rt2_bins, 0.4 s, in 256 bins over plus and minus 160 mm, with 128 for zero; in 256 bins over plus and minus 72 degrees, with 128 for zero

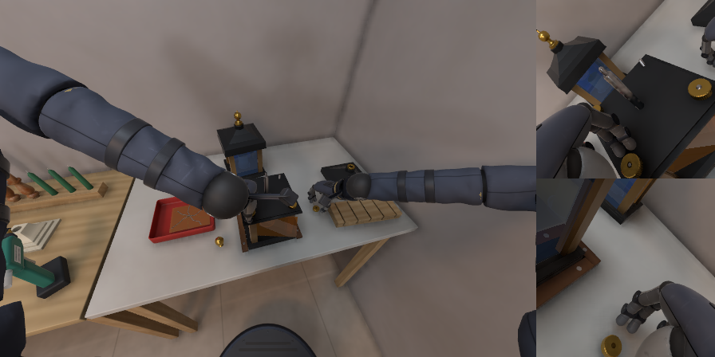R 548 -186 38, 0 1 -100, 89 45 1, 37, tips 15 21 124, 24 73 125, 6 73 125, -9 40 66, -21 39 60. L 417 48 181, 0 -1 -100, -100 2 -1, 31, tips 15 -24 124, 24 -69 125, 6 -70 125, -10 -40 66, -21 -39 59. Base. Head 0 45. Camera 132 -1 590, 71 0 -70, 0 -100 0

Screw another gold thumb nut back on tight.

0 128 128 128 128 128 128 157 128 128 128 128 128 128 128 128 128 128 128 128 128 128 128 128 128 128 128 128 207 174 128 128 128 128 128 128 128 128 128 128 128 128 128 128 128 128 128 128 128 128
